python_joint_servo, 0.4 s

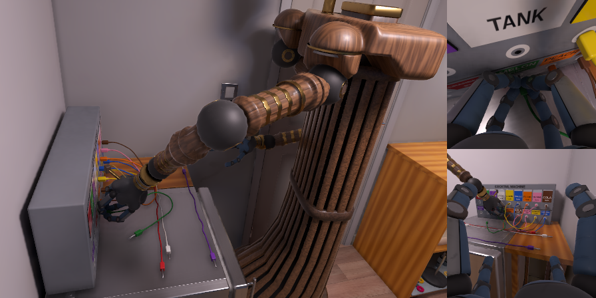R joints 5 -59 10 125 134 -52 3, 318 -180 155, 88 45 17, 44 -59 -68, 195, tips 0 -110 179, 109 0 179, 0 109 179, -109 0 179. L joints 46 90 -132 108 15 -44 -119, 758 243 65, 68 -9 -73, 45 -74 51, 7, tips 0 11 173, 11 -2 173, 1 -16 175, -16 9 175. Torso joints 446. Base. Camera 486 1170 810, -11 -88 -45, -99 7 10
right.servo_j([0.085, -1.029, 0.169, 2.182, 2.343, -0.906, 0.055])
right.gripper.move(0.195)
right.move_thumb(0.000, -0.110, 0.179)
right.move_index(0.109, 0.000, 0.179)
right.move_middle(0.000, 0.109, 0.179)
right.move_ring(-0.109, 0.000, 0.179)
left.servo_j([0.801, 1.570, -2.307, 1.890, 0.254, -0.761, -2.074])
left.gripper.move(0.007)
left.move_thumb(0.000, 0.011, 0.173)
left.move_index(0.011, -0.002, 0.173)
left.move_middle(0.001, -0.016, 0.175)
left.move_ring(-0.016, 0.009, 0.175)
torso.move(0.446)
base.move(0.000, 0.000, 0.000)

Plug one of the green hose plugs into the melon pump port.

right.servo_j([0.085, -1.030, 0.169, 2.182, 2.343, -0.907, 0.054])
left.servo_j([0.801, 1.508, -2.291, 1.937, 0.201, -0.953, -2.010])
left.gripper.move(0.035)
left.move_thumb(0.000, 0.026, 0.179)
left.move_index(0.032, 0.001, 0.181)
left.move_middle(0.000, -0.029, 0.180)
left.move_ring(-0.029, -0.002, 0.179)
